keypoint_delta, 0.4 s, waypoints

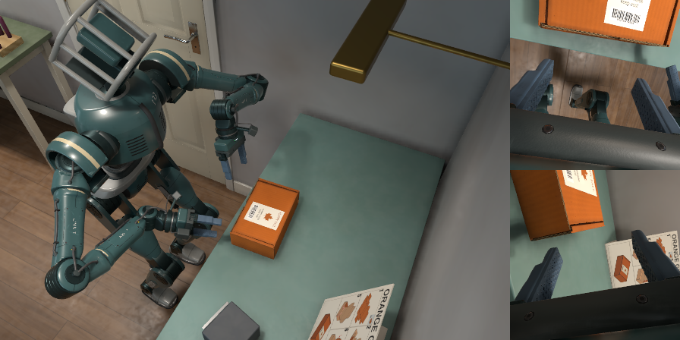R -152 1143 701, 96 27 -2, 27 -96 -10, 78. L -89 1086 894, 16 93 -34, -45 -23 -86, 88. Base. Camera 2061, -2 78 63, 100 3 0

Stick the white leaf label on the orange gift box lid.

R495494489497509502502491500 L500500499500500502500500502 B500500500
